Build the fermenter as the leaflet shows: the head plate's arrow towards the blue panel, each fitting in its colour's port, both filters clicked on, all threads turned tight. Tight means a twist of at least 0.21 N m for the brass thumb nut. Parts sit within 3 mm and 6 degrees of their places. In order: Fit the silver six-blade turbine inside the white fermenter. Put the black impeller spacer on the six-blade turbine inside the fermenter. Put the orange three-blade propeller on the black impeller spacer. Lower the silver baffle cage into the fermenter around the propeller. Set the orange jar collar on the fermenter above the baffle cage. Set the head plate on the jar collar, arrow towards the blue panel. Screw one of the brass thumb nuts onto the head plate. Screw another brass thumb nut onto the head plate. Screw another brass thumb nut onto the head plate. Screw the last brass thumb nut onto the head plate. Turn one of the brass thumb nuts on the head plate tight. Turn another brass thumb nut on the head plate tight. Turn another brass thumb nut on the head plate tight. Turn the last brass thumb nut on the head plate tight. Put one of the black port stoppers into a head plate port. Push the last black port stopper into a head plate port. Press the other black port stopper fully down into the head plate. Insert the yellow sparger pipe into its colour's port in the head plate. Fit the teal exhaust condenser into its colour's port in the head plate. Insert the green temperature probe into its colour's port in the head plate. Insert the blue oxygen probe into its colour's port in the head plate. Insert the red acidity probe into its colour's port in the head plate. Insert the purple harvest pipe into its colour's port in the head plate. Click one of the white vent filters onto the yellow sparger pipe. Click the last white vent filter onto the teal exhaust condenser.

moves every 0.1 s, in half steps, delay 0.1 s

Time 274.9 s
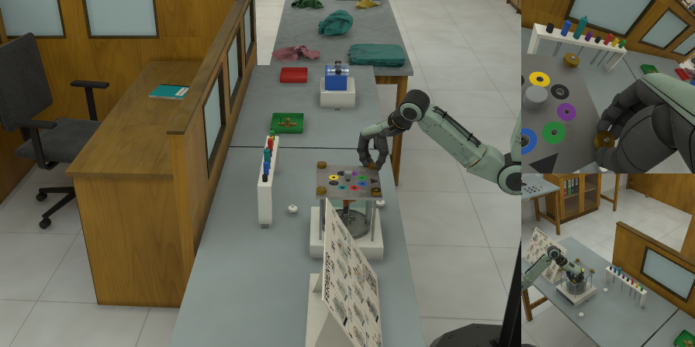C529 R580729671500600500445499584019t516538648i531575649m509577649r487552568e672716628

R500498503500550500500
Rt515534486m499488495
hold
hold
R496498501499528498500
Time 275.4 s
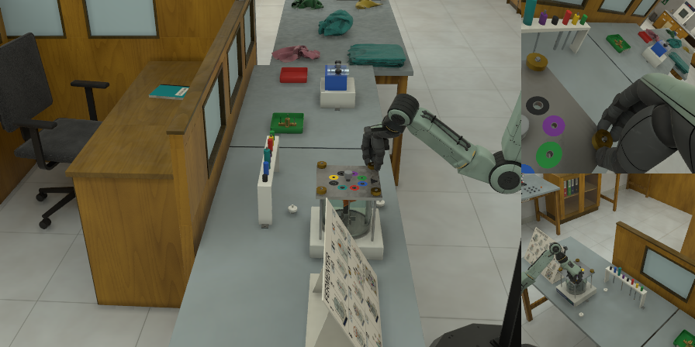C529 R581729672499600500476499597018t516538648i530577650m508573648r487552568e665715629

R496498501499552498500
R493498501500538500500t516534486i497482494m500492497
R491498502500514500500
hold
Rt518533486m500495498
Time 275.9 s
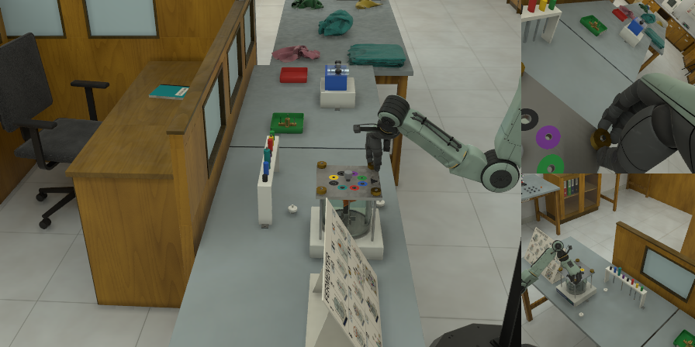C529 R581729672500600500500500600015t515539647i530578650m508570647r487552568e659714629

Rt514525491i498486496m500497499
Rt505509498i499495499m500499500
Rt500499500i500501500m500501500
hold
Rt502500500i500501500m500501500
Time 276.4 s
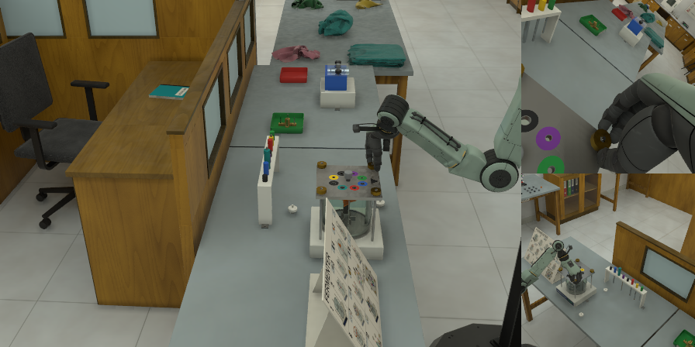C529 R581729672500600500501500600019t513537648i530578650m508570647r487552568e659714629

Rt502501500i500501500m500501500
Rt503499500i500503500m500503500
Rt505495500i500505500m500508501r500498503
Rt507494500i501504500m501510501r500499506
Rt507495500i501502500m501510502r500499506
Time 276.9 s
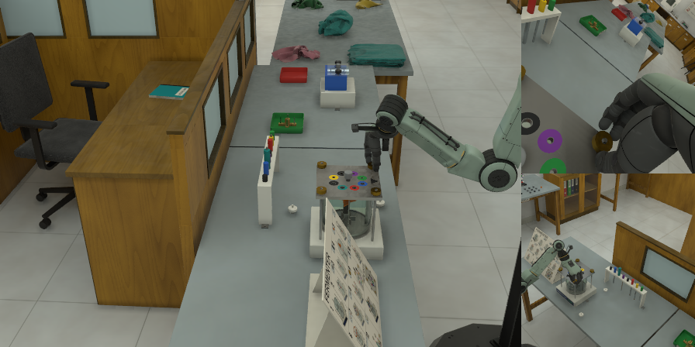C529 R580729672500600500501500600028t516532648i530582650m508577648r487551569e658714629

R502500499500494500500t503498501i501499500m501504502r500499507
R502500499500464500500t500501501r500498505
R502500499500430500500r500498505
R503500500500418500500
R501500502500420500500
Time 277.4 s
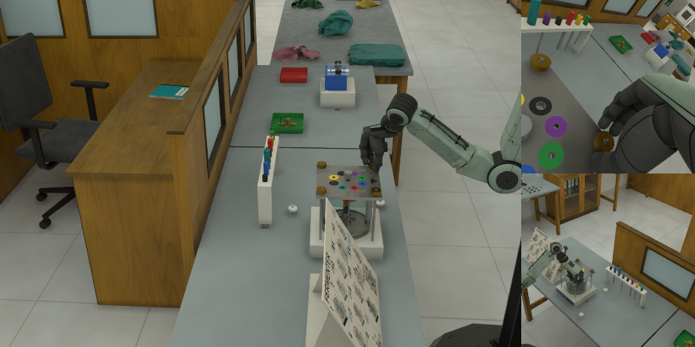C529 R580729672500600500467500594033t519530649i531582650m509583650r487549579e665715629

R500500500498422501500
R499500498500424503500
R500500500500426503500
R501498502501430502500
R501498502501454502500
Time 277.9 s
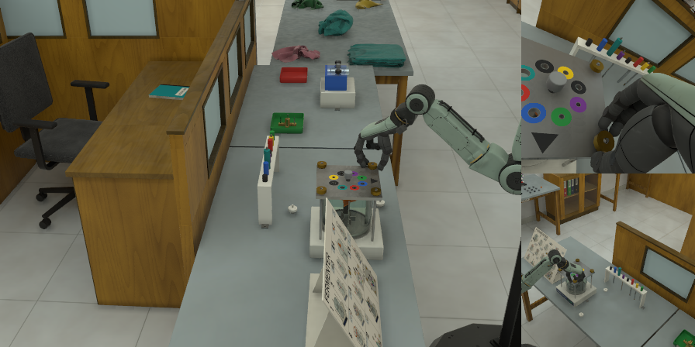C529 R580729672500600500413500549033t519530649i531582650m509583650r487548579e674716628

hold
hold
Rt500502500i500499500m499498500
Rt500506500i500495500m499494500
hold
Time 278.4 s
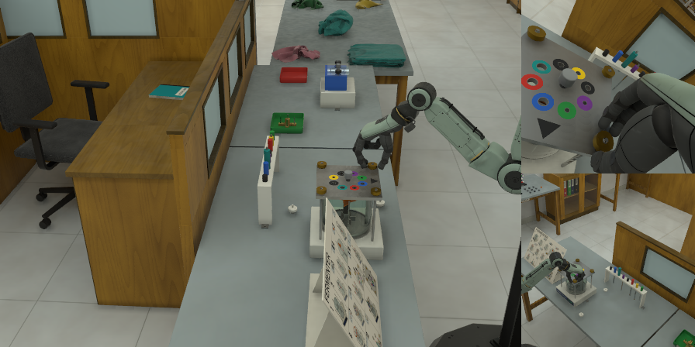C529 R580729672500600501407499537031t519531649i531582650m508582650r487548579e674716629

Rt500505500i500495500m500494500
Rt500500499i500495500m500494500
Ri500499500m500494500
Rt501513496i499495498m500495497r500500499
Rt502527492i498489496m500490494r500500497
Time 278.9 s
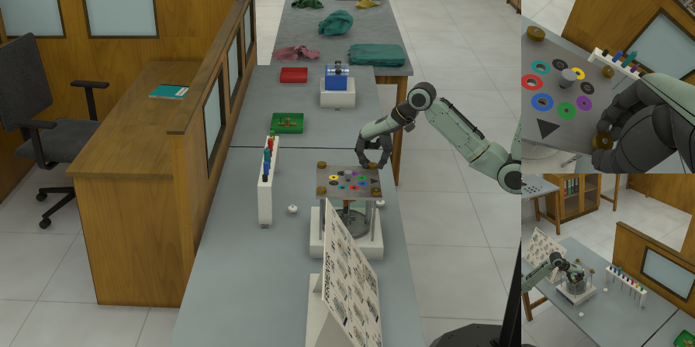C529 R580729672499600501407499537023t519533649i531576650m508574651r487548579e674716629

R502500499t503533489i498486495m499488493r500500496
Rt503526492i498489497m499489496
Ri498488496m499489495r500500497
Rt503526491m500488495r500500497
Rt503527491i498487496r500500497
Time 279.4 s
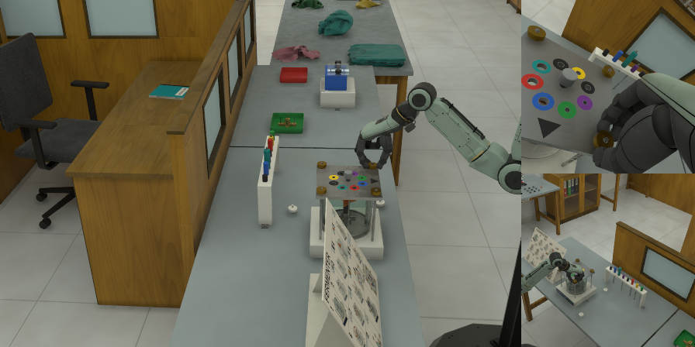C529 R580729672500600501407499537020t519536648i531576650m507575650r487548575e674716629

R500500500500502500500t503528490r500501497
R500500500500528500500t503529490i498487496r500501497
R499500498499556498500i498486495m500487494r500501497
R500500500500570500500t505530489r500501497
R500500503500574500500t509533487i497485495m499483492
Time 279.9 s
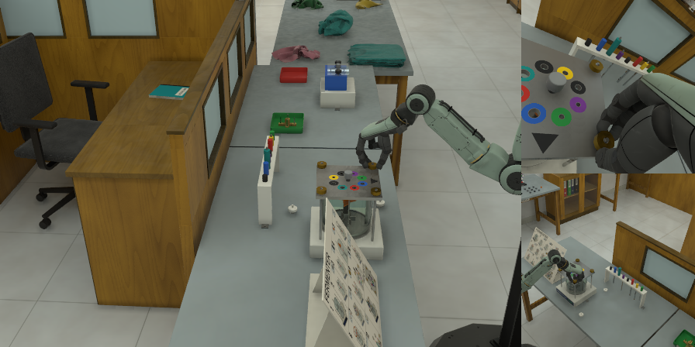C529 R580729672500600500421500561019t514537648i532574649m508576650r487550570e675716628

R500500503500576500500t512534487m499482492r500501498
R500498500500566500500t514533487i496485495m499484493r500502499
R499498498500538500500t516533487i496484494
Ri496482493m499489495
hold
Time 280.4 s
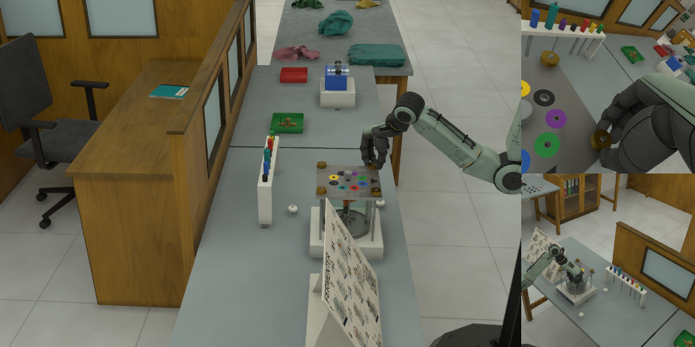C529 R581729672499600500462500593014t512540647i531576650m508570648r487552568e669716628

Rt517532488i497481493
R492498497500500500500t512521494i498487496m500494498
Rt503505499i499497499m500499499
Rt500499500i500501500m500501500
hold
Rt501500500i500501500m500501500
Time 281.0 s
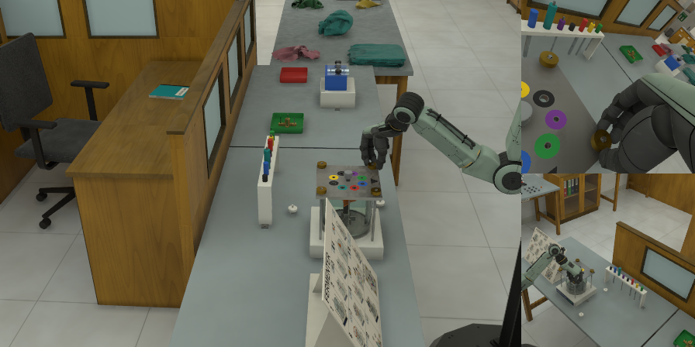C529 R581729672500600501463499593017t511538647i531577650m507571648r487552568e668716628

Rt502500500i500501500
Rt502498500i500504500m501503500
R496500498t506492500i500507500m501509500r500498504
Rt509491501m501512501r500497507
Rt508493501i500503500m501512501r500497508
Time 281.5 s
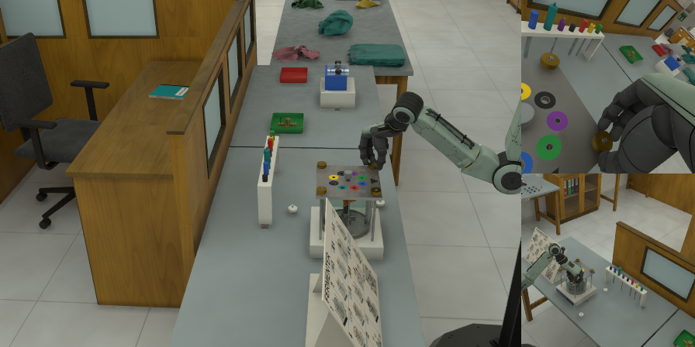C529 R580729672499600501463499593026t512534647i531582650m508576648r487552568e668716628

Rt504498501i500499500m500504501r500499507
Ri500499500r500499505
R502498499
R500492500m500499500r500500502
R500484500
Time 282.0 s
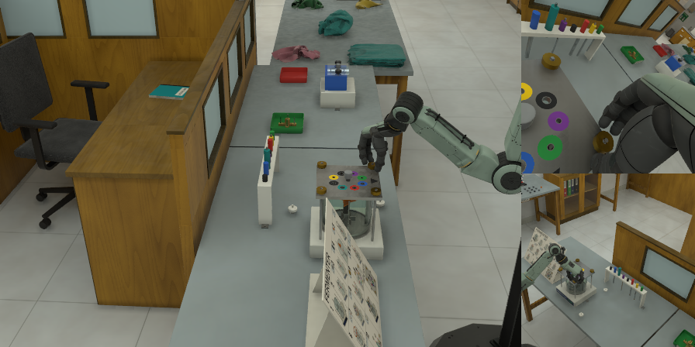C529 R580729672499600500462500593037t519528649i531584650m508585649r487548579e668716628

R500476500
R500476500
R500486500
hold
hold
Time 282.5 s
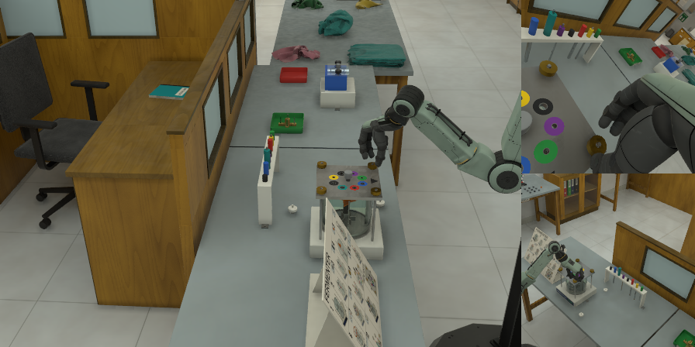C529 R580724672499600500462500593037t519528649i531584650m508584649r487549580e665715629

R499488496500488500500
R499476490500476500500
R500476484500468500500
R499482477500466500500
R499488474500464500500
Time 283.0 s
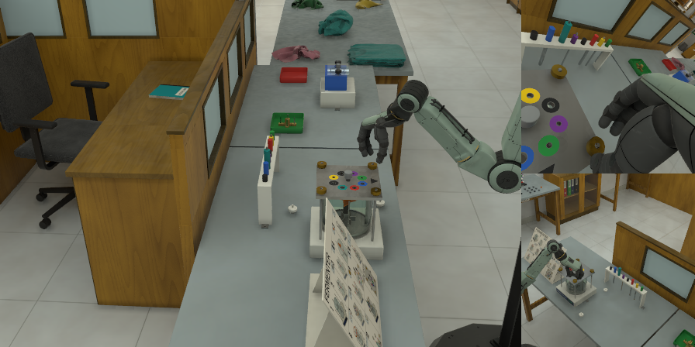C529 R580720670500600500448500585037t519528649i531584650m508584649r487549580e666715629

R498490473500464500500
R498492473500464500500
R498492470500466500500
R498494470499466498500
R499494472497464500500
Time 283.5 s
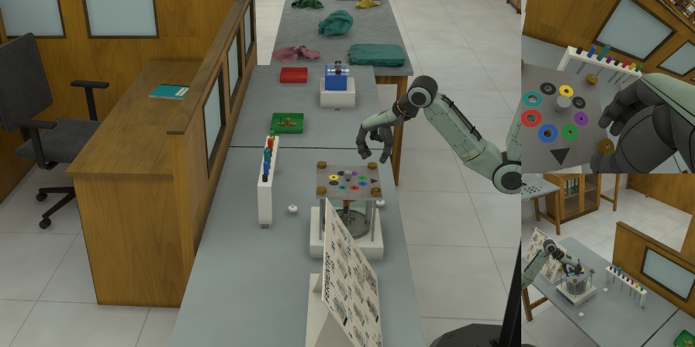C529 R579718662500600501423499563037t519528649i531584650m508584649r487549580e669716629

R498496473498464501500
R498496473500464500500
R498496470500464500500
R498496470498466501500
R498496470498466501500
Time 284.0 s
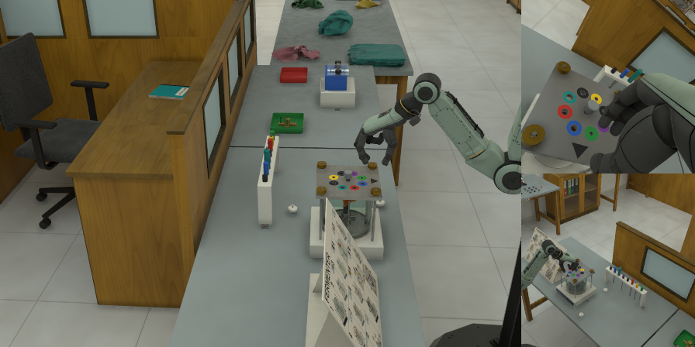C529 R579716654500600501406500533037t519528649i531584650m508584649r487549580e670716629

R498498473499464498500
R498498473499464498500
R498498470500466500500
R498498470500466500500
R498500470497464500500
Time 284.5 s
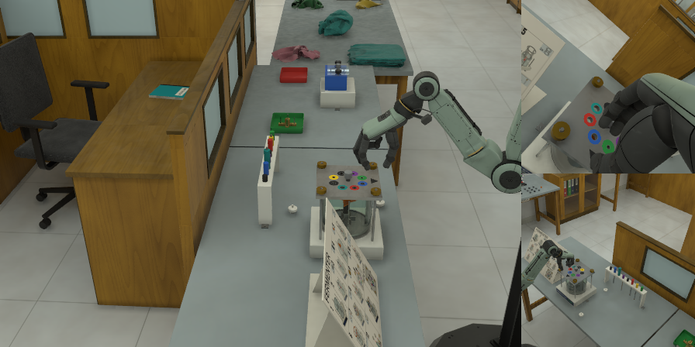C529 R578716646500600501400500500037t519528649i531584650m508584649r487549580e669716630

R499502472497464500500
R498502473500464500500
R496502471500466500500
R496504471499466498500
R499510474499464498500
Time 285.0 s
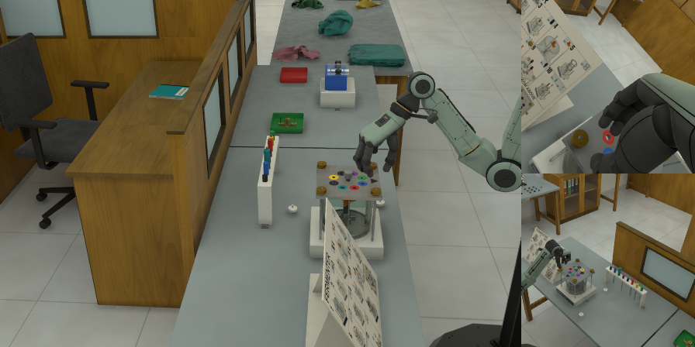C529 R577716638500600501406500467037t519528649i531584650m508584649r487549580e665715631

R499516477498466501500
R498524486498476501500
R499530493500484500500
R502520499
hold
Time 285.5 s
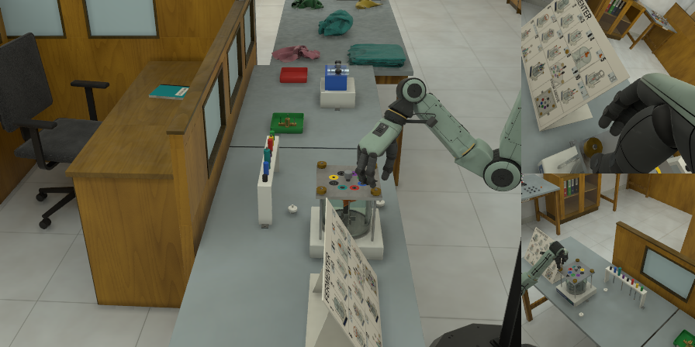C529 R577721633500600501418500443037t519528649i531584650m508584649r487549580e664715631

R500500500
hold
R500502500t500502500i500498500m500499500
R497514500t500503500
R494528500t501514497i499493498m500494498r500500498
R497532500t500501500i500499500m500498500r500499500
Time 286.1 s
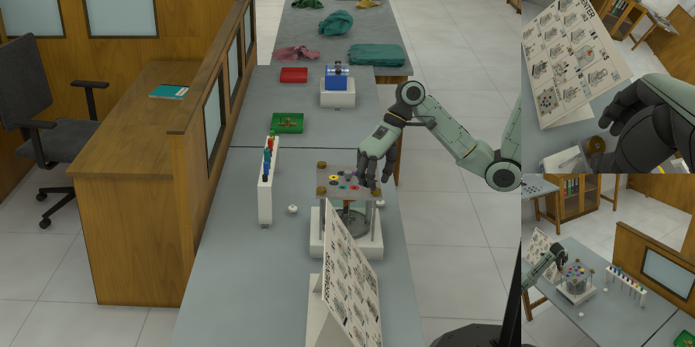C529 R577723633500600500418500442034t519530649i531582650m508584649r487549580e665715631

R499528498t501507498i499496499m500497499r500500499
R493516495t499494501i500502501m500501501r500500501
R488506489t500496501
R491500481m500501501
R499500474
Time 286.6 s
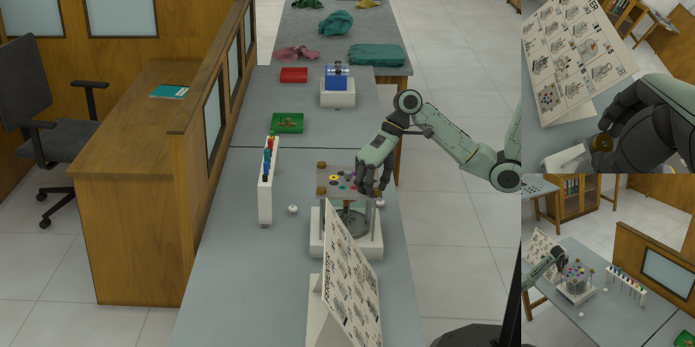C529 R575729632500600500418500443032t519529649i530580650m508581649r487548579e667715630

R496500471t502505500
R486500472t502508499
R477498480t501510499
R470498489t500513498
R466498501t498515498
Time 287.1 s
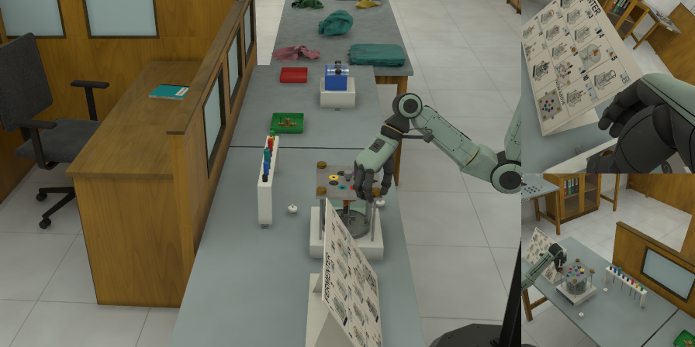C529 R574729626500600501418501443040t522521650i530581650m508581650r487548579e667715629

R466498513t494518497
R473500524t491516497
R482498531t489515497
R491498535500498503500t484516497
R496498535t480514497
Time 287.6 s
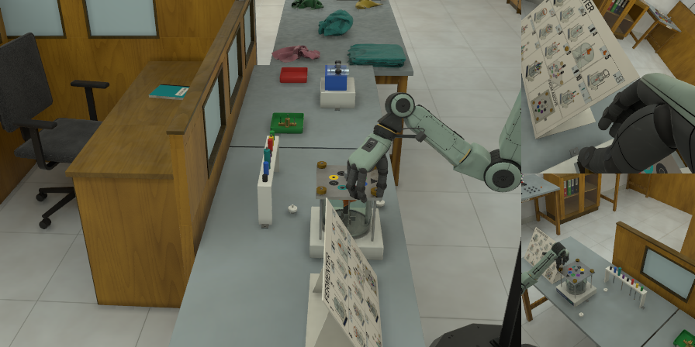C529 R570729628501600500418501443033t538529649i530581650m508581650r487548579e662715630

R505498536t476511498
R512498535t472506499
R520498525t469500500
R523500514t470497501i500499500m500499500
R509502511t481499501i500495500m500495500
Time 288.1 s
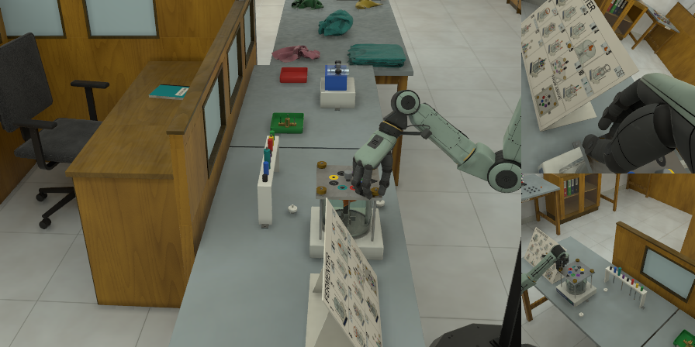C529 R575729632500600499418500443021t536541647i530581650m508581650r487548579e666715630

R497502503t498499500
Ri501500500m500495500
R500500494i500501500m500495500
Rt503500500m500495500
R502498499t502502500i500499500m500501500
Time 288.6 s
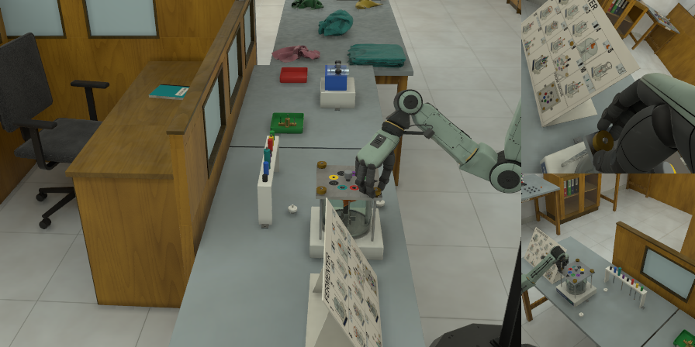C529 R576729633500600500418500443025t517533649i531579650m508575650r487548579e668716630

Rt502514496i499493498m500495497r500500499
Rt503527491i498487496m499489494r500500496
R501500502t503531490i498486496m499486494
R500498500t503532488i498486495m499485493r500500496
Rt503530490i498487496m500486494r500500497
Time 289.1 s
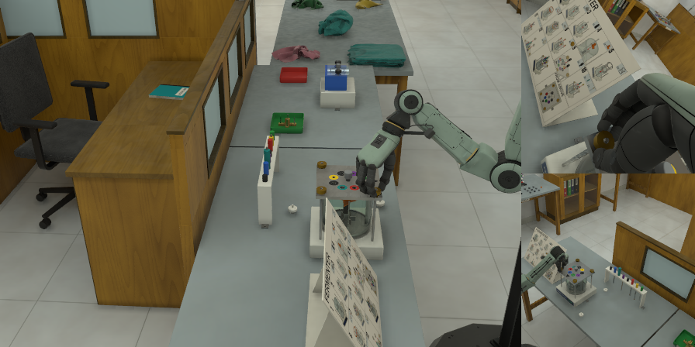C529 R576729633500600500418500443020t519536648i530576649m507575649r487549576e668716630

Rt501522493i499490497m500489496r500500497
Rt502526491i498489497m500488495r500500497
Rt502529489i498487496m499486494r500501497
R500500500500504500500t503533487i498486495m499484493r500501497
R500500500500532500500r500501497
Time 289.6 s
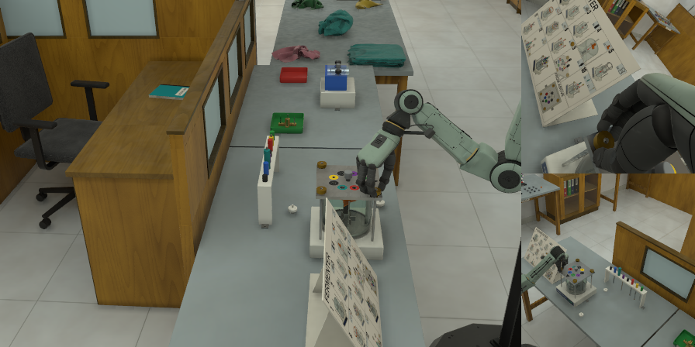C529 R576729633500600500418500443020t518536648i530575649m508575649r487549572e668716630

R499500498500562500500
R499498498500574500500r500501498
R499498498501574502500
R499500498501572502500
R500498500501560502500t505532488r499501499
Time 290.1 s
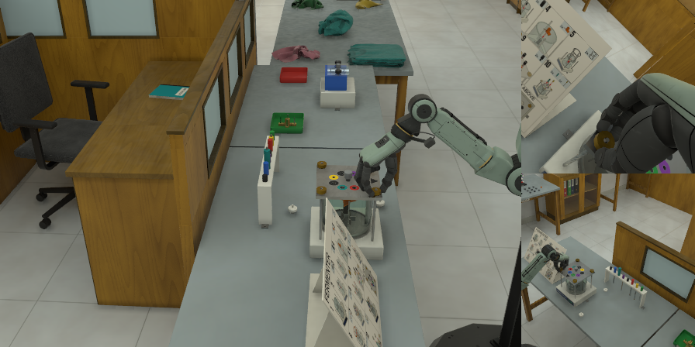C529 R576729633500600500400500491019t517536648i531574649m507574649r487550568e678716626

R498498501501532502500
hold
Rt505529489i497488496m500485493
Rt505532488i497487496m500484493
R498498501500510500500
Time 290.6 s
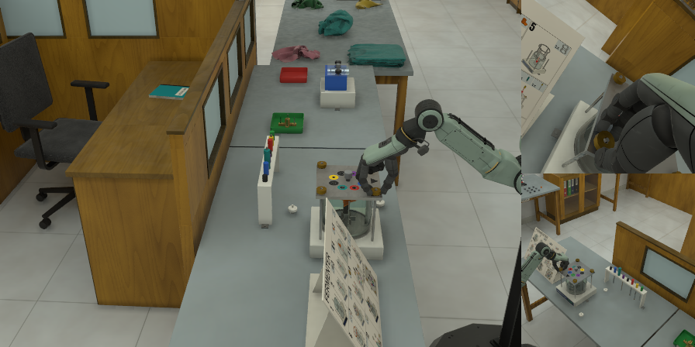C529 R576729633499600500402499519019t517536648i531574649m507574649r486551567e681716625

R498498501499538498500i498486495
R498500501499562498500
R498498501500558500500
R500498500503532500500
hold
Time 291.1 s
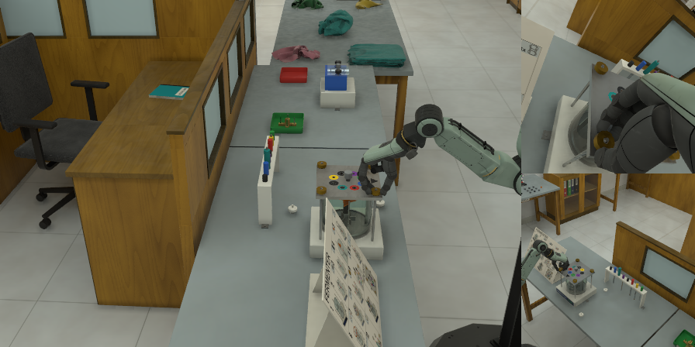C529 R576729633499600499415500552019t517536648i531574649m508575650r486551567e679716625

hold
Rt505529490i497488496m499485493
Rt505531488i497487495m499484492
R498498501499508498500t505528490i497488496m500485493
R498498501499538498500t505530489
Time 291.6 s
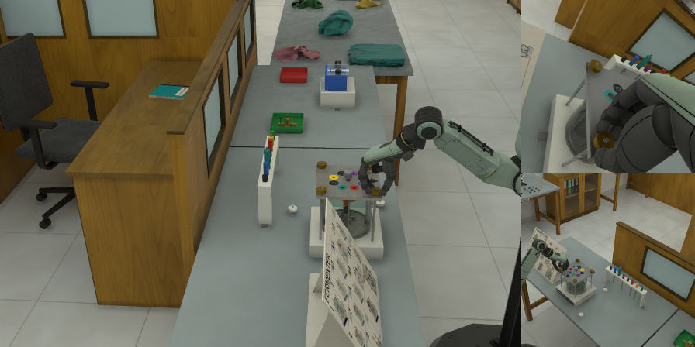C529 R576729633500600501417499556019t517536648i531574649m507574649r486551567e678716625

R498500501500566500500t505532488i497486495m500484493
R500498500500560500500
R500498500500530500500
hold
hold
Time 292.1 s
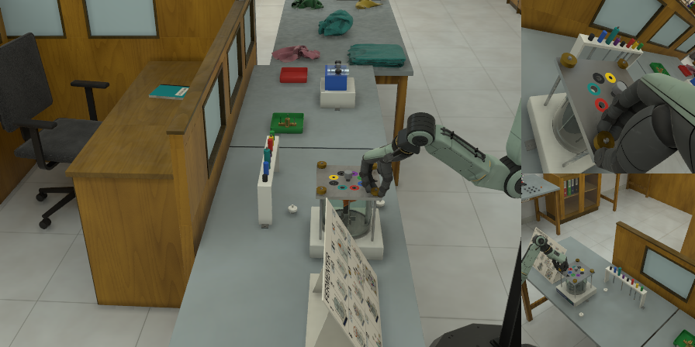C529 R576729633500600500445500583019t517536648i530575649m509575650r486551567e670716624

hold
hold
R500498500500524500500t504529489i498488496m499485493
R500498500500544500500t503522493i499491497m499488495
R498498501500532500500
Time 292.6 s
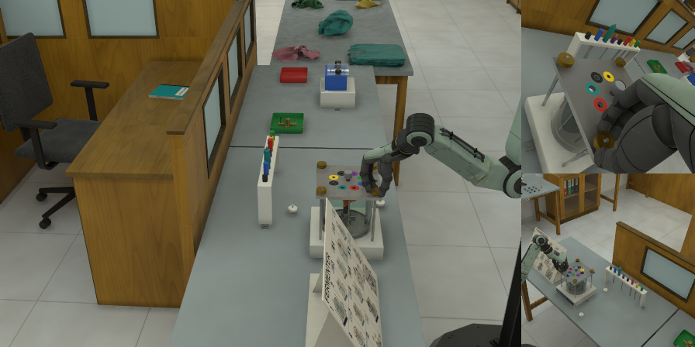C529 R576729633500600500451500587019t517536648i530575649m509575650r486551567e668716623

Rt504526491i498490496m499487494
R501498502t505529490i498488496m499485493
Rt506533488i497487496m499483492
Rt504525492i498490497m499487494
Rt501509498i499497499m500496499
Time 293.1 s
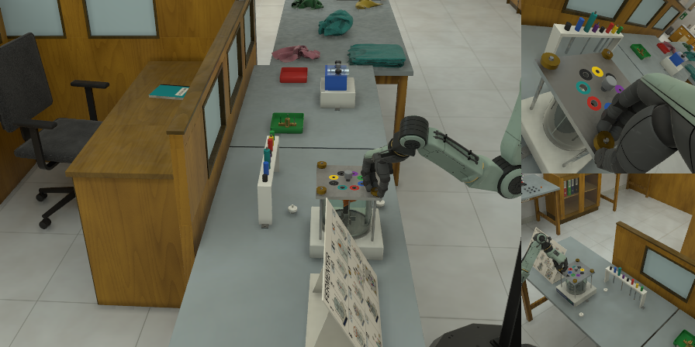C529 R576729633500600500464500593019t517536648i531574649m508575649r486551567e664715622

Rt500499500i500500499m500501500
Ri500501500
Rt500500499i500501500m500501500
Rt500500499i500501500m500501500
Rt500498500i500503500m500503500
Rt501496500i500506500m500506500r500499504
Rt502496501r500499506
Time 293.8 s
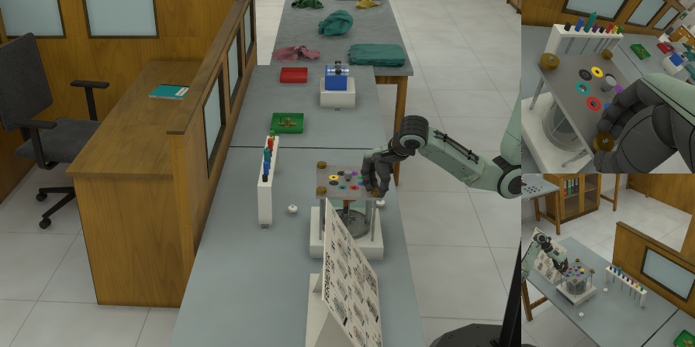C529 R576729633500600500464500593025t517533648i531577649m508577650r486551567e664715622

Rt502498501r501499506
R500500500500494500500i500500501r501499507
R500500500500464500500t501501500i500500501r501499506
R500502500500430500500r500499505
R503500500500418500500r500499503
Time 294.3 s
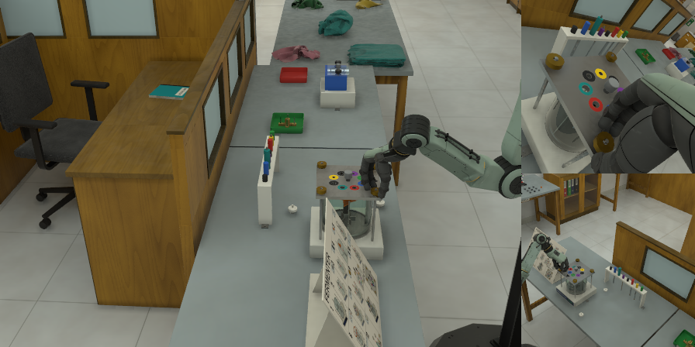C529 R576729633500600500453500588034t518529649i531582650m508582650r487549577e667715623

R503498500500422500500
R500500500500426500500
R499500498498428501500
R499500498498428501500
R500500500498430501500
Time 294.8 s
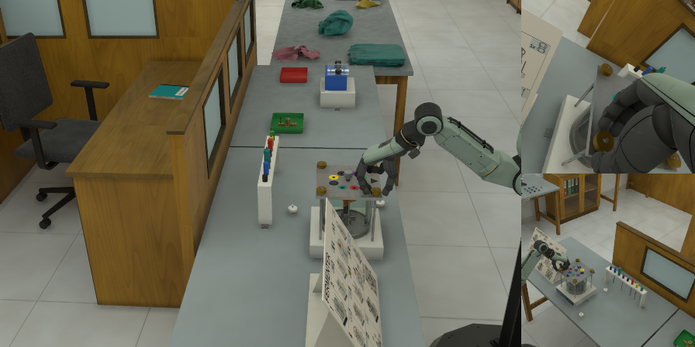C529 R576729633501600500406501535033t519530649i531582650m508582650r487548579e679716626

R501500502498430501500
R498500501498428501500
R498500501500430500500
R500500500500452500500
R500498500
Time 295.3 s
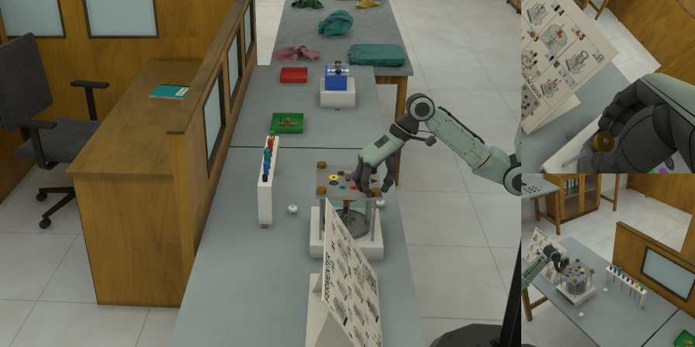C529 R576729633500600501405500468033t519530649i531582650m508582650r487548579e674716627

hold
Rt501501500i500498500m500499500
Rt501505500i500494500m500495500
hold
Rt500505500i500494500m500495500
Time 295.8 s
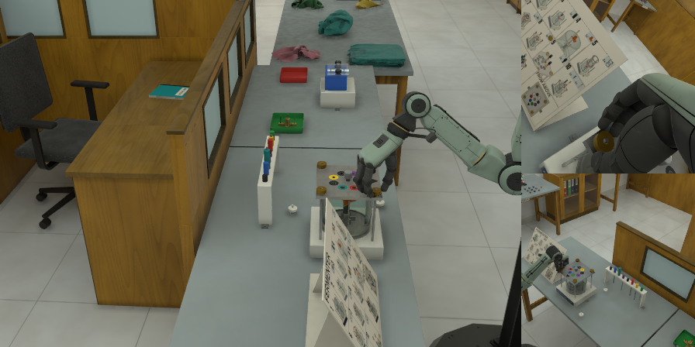C529 R576729633500600500408500461030t519531649i531580650m508581650r487548579e673716628

Rt500499500i500494500m500495500
R500500500i500496500m500495500
Rt500504499i499497499m500498499
Rt501519495i498491497m499494497r500500498
Rt503531490i497486495m499488494r500500496
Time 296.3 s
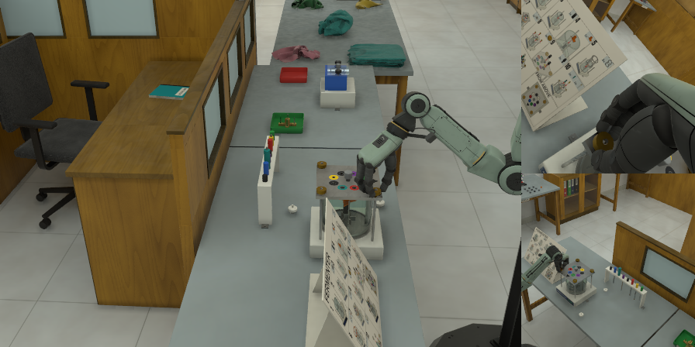C529 R576729633500600500408500461023t520532649i531574651m508575650r487548579e673716628

Rt504536486i497482493m499485493
Rt504534487r500500496
Rt504534487i497481493m499484493r500500497
Rr500500497
Rr500501497
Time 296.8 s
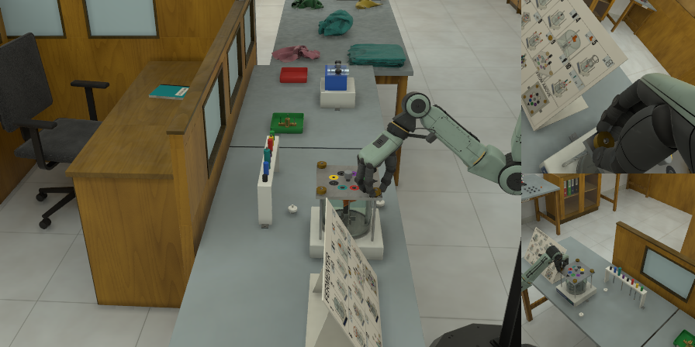C529 R576729633500600500408500461019t520536648i531574650m507574649r487548574e673716628

hold
R500500500500502500500r500501497
R500500500500524500500
R500500500500554500500r500501497
R500500500500570500500
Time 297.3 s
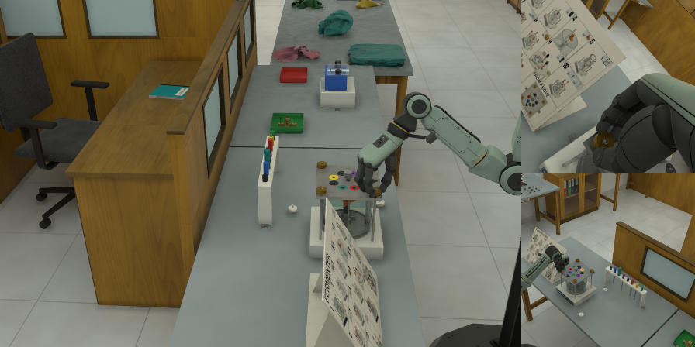C529 R576729633500600500405500468019t519536648i531574650m507574649r487550570e674716627

R500500500500572500500
R500500500501570502500r499501499
R500500503501566502500t505532488i497483494m500486494
R500500503500544500500t506525492i498487496m501489496r500501499
Rt508528490i498486495m500487494
